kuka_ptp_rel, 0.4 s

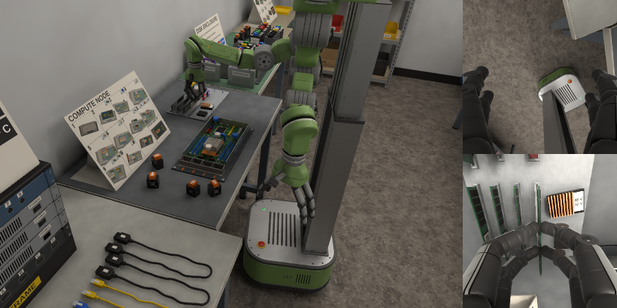R joints -3 -2 52 54 133 130 -31, 530 -177 73, 0 0 -100, -97 22 0, 0, tips 18 -7 146, 18 7 146, -18 7 146, -18 -7 146. L joints 85 -16 77 54 68 -156 126, 115 607 179, 0 0 -100, 81 -58 0, 126, tips 18 74 147, 18 -74 147, -18 -74 147, -18 74 147. Torso joints 755. Base. Camera 197 1362 863, 8 -81 -58, -99 -13 4

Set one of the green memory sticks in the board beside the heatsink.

R: PTP_REL {A1 -7.32, A2 -2.68, A3 7.02, A4 0.61, A5 -6.80, A6 10.11, A7 0.35}
L: PTP_REL {A1 -0.07, A2 0.06, A3 -0.03, A4 -0.04, A5 -0.04, A6 0.01, A7 0.04}
